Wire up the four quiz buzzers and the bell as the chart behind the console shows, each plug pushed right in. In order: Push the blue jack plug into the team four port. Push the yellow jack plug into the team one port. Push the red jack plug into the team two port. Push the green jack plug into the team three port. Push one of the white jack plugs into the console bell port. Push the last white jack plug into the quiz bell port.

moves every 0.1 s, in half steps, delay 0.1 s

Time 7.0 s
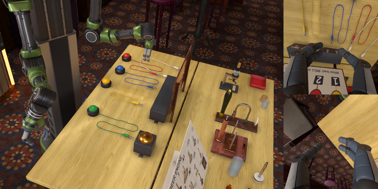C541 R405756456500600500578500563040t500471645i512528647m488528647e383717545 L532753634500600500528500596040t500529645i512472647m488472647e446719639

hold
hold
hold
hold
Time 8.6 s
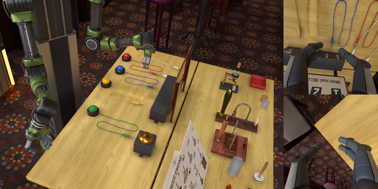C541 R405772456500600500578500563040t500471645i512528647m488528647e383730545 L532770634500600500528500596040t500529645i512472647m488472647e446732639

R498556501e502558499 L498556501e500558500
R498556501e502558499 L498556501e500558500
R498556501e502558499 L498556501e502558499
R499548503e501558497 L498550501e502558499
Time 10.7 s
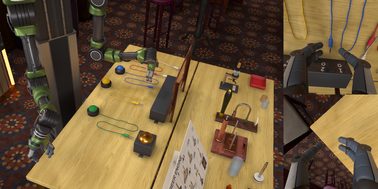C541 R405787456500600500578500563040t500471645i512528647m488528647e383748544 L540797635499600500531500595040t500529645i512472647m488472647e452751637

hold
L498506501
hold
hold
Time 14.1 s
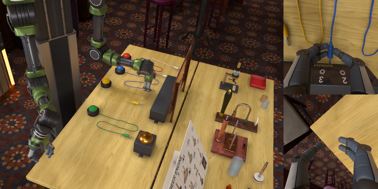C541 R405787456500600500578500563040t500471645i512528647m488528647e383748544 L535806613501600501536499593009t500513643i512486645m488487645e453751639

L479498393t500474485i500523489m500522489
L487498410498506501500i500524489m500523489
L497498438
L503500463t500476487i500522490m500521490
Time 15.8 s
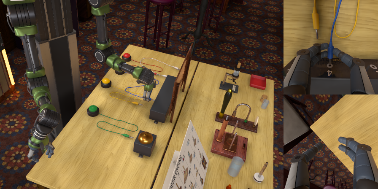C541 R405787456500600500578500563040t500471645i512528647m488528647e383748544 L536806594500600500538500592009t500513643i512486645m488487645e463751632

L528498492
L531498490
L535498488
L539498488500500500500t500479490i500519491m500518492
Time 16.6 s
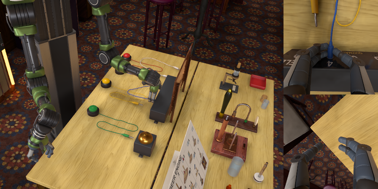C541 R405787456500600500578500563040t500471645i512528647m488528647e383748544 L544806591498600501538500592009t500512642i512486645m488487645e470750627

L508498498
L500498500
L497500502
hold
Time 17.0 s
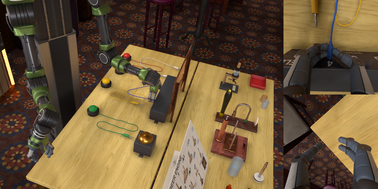C541 R405787456500600500578500563040t500471645i512528647m488528647e383748544 L544806591499600501538500592009t500512642i512486645m488487645e469750627

hold
hold
Lt500480489i500518492m500517492
Lt500493497i500506498m500506498
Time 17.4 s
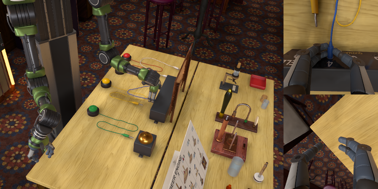C541 R405787456500600500578500563040t500471645i512528647m488528647e383748544 L544806591499600501538500592009t500512642i512486645m488487645e469750628

Lt500501500i500499500m500499500
Lt500502500i500498500m500498500
L498498501t500500499i500500499m500500499
L495492503t500501500i500499500m500499500
L486480504t500507501i500493500m500493500
L469464507499500498500t500514502i500488501m500487501
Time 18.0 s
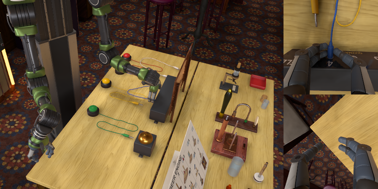C541 R405787456500600500578500563040t500471645i512528647m488528647e383748544 L543805591500600500538500592016t500516643i512483645m488483645e468750628

L446452507496502498500t500512502m500489501
L413456504494502494500t500508502
L390468500493504493500
L382486495493504493500
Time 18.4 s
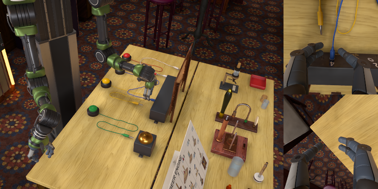C541 R405787456500600500578500563040t500471645i512528647m488528647e383748544 L535799592502600498539501592038t500528645i512473646m488473646e463751632

L392500491493504493500
L419506494
L446506496496500498500
L468504498497500499500
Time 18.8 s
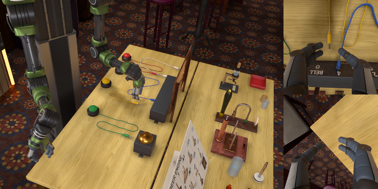C541 R405787456500600500578500563040t500471645i512528647m488528647e383748544 L518799591506600495541502591039t500529645i512472646m488473646e452750643

L483502499
hold
L494500501
hold
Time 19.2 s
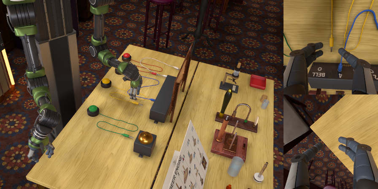C541 R405787456500600500578500563040t500471645i512528647m488528647e383748544 L516799590506600494541503591039t500529645i512472646m488473646e452750644

hold
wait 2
L501508502501500502500t500495500i500504500m500504500
L501520502502498503500
L502542503506496506500t500495500
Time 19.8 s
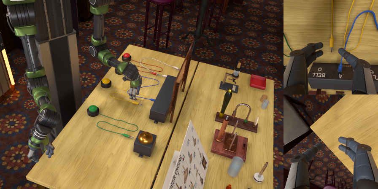C541 R405787456500600500578500563040t500471645i512528647m488528647e383748544 L515799590506600495541503591038t500528645i512473646m488473646e451750645

L502560503508494509500t500499500i500501500m500500501
L502566503508494509500t500492498i500505499m500505499
L501560502t500497500i500502500m500502500
L501546502503498505500i500504500m500505500
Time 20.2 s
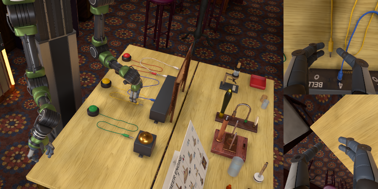C541 R405787456500600500578500563040t500471645i512528647m488528647e383748544 L516807590502600498538501592029t500523645i512476646m488476646e453751642

L499534503i500500501m500500501
Lt500490496i500508498m500508498
Lt500499500i500502500m500501500
Lt500495499i500504499m500505499
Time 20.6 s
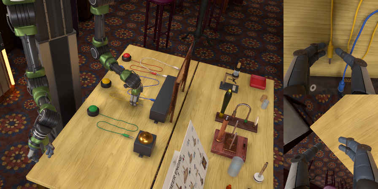C541 R405787456500600500578500563040t500471645i512528647m488528647e383748544 L516813591500600500537500593022t500519645i512480646m488480646e454751641

Lt500492497i500507498m500508498
Lt500481491i500515494m500516494
Lt500472483i500523489m500524489
Lt500474485i500522490
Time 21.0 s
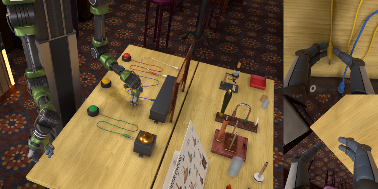C541 R405787456500600500578500563040t500471645i512528647m488528647e383748544 L516814591500600500537500593011t500513643i512485645m488485645e454751641

Li500523490
hold
hold
L499490503m500523489
L500478504
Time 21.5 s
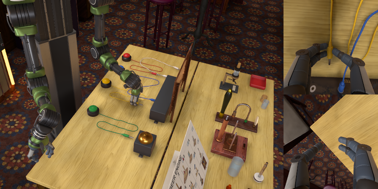C541 R405787456500600500578500563040t500471645i512528647m488528647e383748544 L516814591500600500537500593009t500511642i512485645m488486645e454751641

L507456515
L516436530
L531424558
L542420584
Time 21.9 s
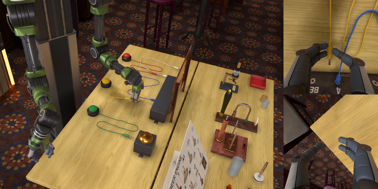C541 R405787456500600500578500563040t500471645i512528647m488528647e383748544 L518807593500600500537500593009t500511642i512485645m488486645e454751641

L552422604502502499500
L557428613
L561444619502504499500
L565466625t500476487i500523489
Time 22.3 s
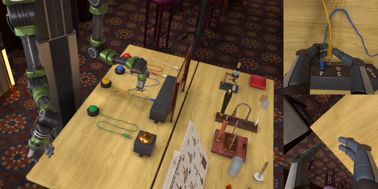C541 R405787456500600500578500563040t500471645i512528647m488528647e383748544 L526795609500600499538501592009t500511642i512485645m488486645e450750642

L566500626502504499500
L566530626
L564552623502504499500
L562562617
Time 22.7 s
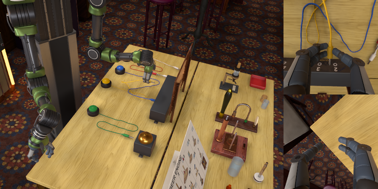C541 R405787456500600500578500563040t500471645i512528647m488528647e383748544 L536795628499600499540501592009t500511642i512485645m488486645e448750639

L563560600
L562552579
L552536550
L539522525
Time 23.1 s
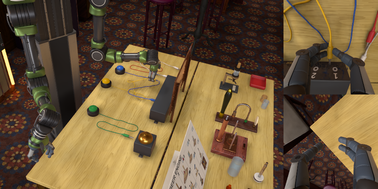C541 R405787456500600500578500563040t500471645i512528647m488528647e383748544 L547805644499600500541501591009t500511642i512485645m488486645e455751636

L525510510
L514504503
L507500500
hold
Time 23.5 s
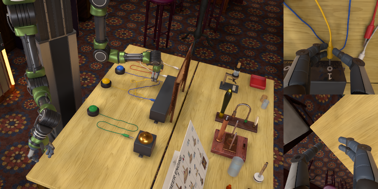C541 R405787456500600500578500563040t500471645i512528647m488528647e383748544 L551806645500600500541500591009t500511642i512485645m488486645e458751636

hold
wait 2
L504500500500498500500
L510498496500496500500
L516498495
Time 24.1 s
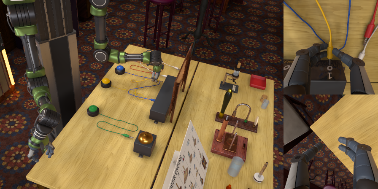C541 R405787456500600500578500563040t500471645i512528647m488528647e383748544 L551806645500600500541500591009t500511642i512485645m488486645e458751636

L517498494
L519500493500498500500
L521500492
L525498492t500477488i500524488m500523489
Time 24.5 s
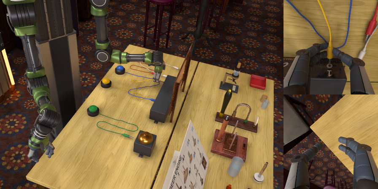C541 R405787456500600500578500563040t500471645i512528647m488528647e383748544 L554806644500600500539500592009t500511642i512485645m488486645e461751636

L527498490
L531498490
L535498488
L537498487
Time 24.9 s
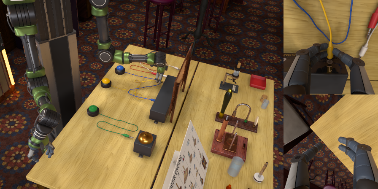C541 R405787456500600500578500563040t500471645i512528647m488528647e383748544 L558806642499600500539500592009t500512642i512486645m488486645e466751635

L539498488
L533498489
L526498493
L514498496t500474485i500522490m500522490
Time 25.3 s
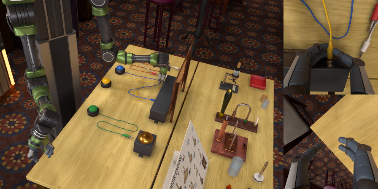C541 R405787456500600500578500563040t500471645i512528647m488528647e383748544 L562806641498600501538500592009t500512642i512485645m488486645e471750634

L507498500
L501498502
L497498502
L497498502
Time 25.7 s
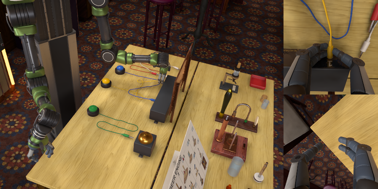C541 R405787456500600500578500563040t500471645i512528647m488528647e383748544 L562806641499600500539500592009t500512642i512485645m488486645e470750634

hold
hold
hold
Lt500486494i500512496m500512496
Lt500501500i500501500m500501500
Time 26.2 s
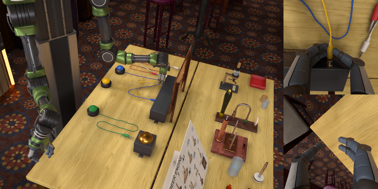C541 R405787456500600500578500563040t500471645i512528647m488528647e383748544 L562806641500600500539500592010t500512642i512485645m488486645e469750634

L497496502t500501500i500499500m500499500
L492488502t500502500i500498500m500498500
L484474512t500503500i500497500m500497500
L472456524t500509501i500492500m500491500
L461450547t500512502i500491501m500490501
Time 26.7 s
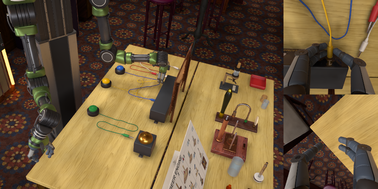C541 R405787456500600500578500563040t500471645i512528647m488528647e383748544 L561804642500600500539500592016t500515643i512482646m488483646e468750635

L454456578t500511502i500492501m500491501
L453472604500498500500i500495501
L456490620t500504501
L462502622i500498500m500498500
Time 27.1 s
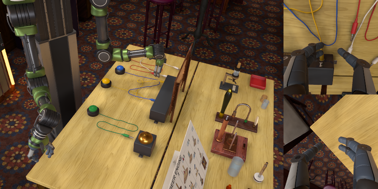C541 R405787456500600500578500563040t500471645i512528647m488528647e383748544 L553797656500600500538500592037t500528645i512473647m488473646e461751636

L469508610
L474508588
L481506561
L486504539
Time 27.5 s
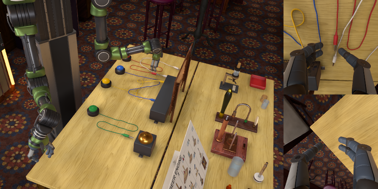C541 R405787456500600500578500563040t500471645i512528647m488528647e383748544 L549798670500600500538501593039t500529645i512472647m488472646e459751636

L492502521
hold
hold
L498500504
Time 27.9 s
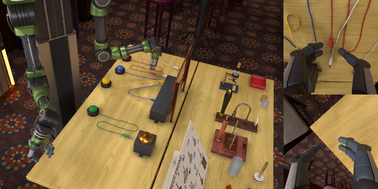C541 R405787456500600500578500563040t500471645i512528647m488528647e383748544 L548799674500600500538500593040t500529645i512472647m488472646e459751636

hold
L498500501499498498500
L498498501
hold
L498498501500500500500
hold
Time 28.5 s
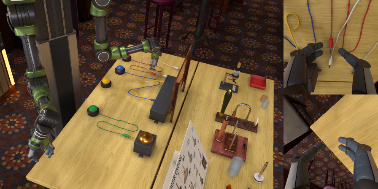C541 R405787456500600500578500563040t500471645i512528647m488528647e383748544 L548799674500600500537500593040t500529645i512472647m488472646e458751636

L498500501t500496500i500504500m500504500
L499506498t500495500i500505500m500505500
L500516496
L499532494t500499500i500501500m500501500
L499548494t500492498i500506499m500506499
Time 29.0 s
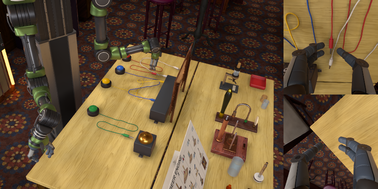C541 R405787456500600500578500563040t500471645i512528647m488528647e383748544 L548801673500600500537500593031t500524645i512476646m488476646e458751636

L498552497t500499500i500502500m500502500
L499550498t500493498i500506499m500506499
L499544498t500502501i500499500m500500501
L498540501t500500501i500501501m500502501
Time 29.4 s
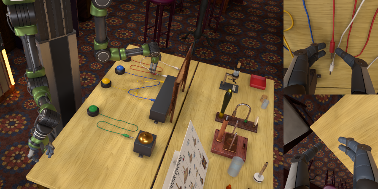C541 R405787456500600500578500563040t500471645i512528647m488528647e383748544 L548808673500600500537500593022t500519644i512480646m488480646e458751636

L500532504t500497500i500503500m500503500
L500524507t500500501i500501501m500501500
L501514506i500501500
hold
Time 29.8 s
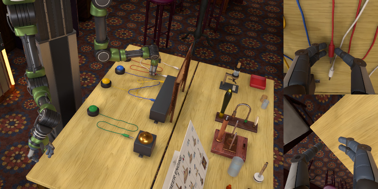C541 R405787456500600500578500563040t500471645i512528647m488528647e383748544 L548813673500600500537500593020t500518645i512481647m488482647e458751636

hold
Lt500497501i500504500m500504500
Lt500496501i500505500m500505500
Lt500496500i500505500m500505500
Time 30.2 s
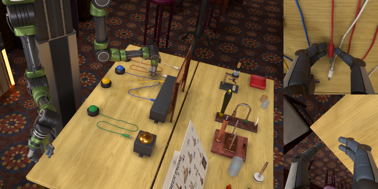C541 R405787456500600500578500563040t500471645i512528647m488528647e383748544 L549813674500600500537500593018t500517645i512483647m488483647e459751636

Lt500495500i500505500m500505500
Lt500499500i500501500m500502500
Lt500487494i500510496m500510496
Lt500474486i500521491m500520491
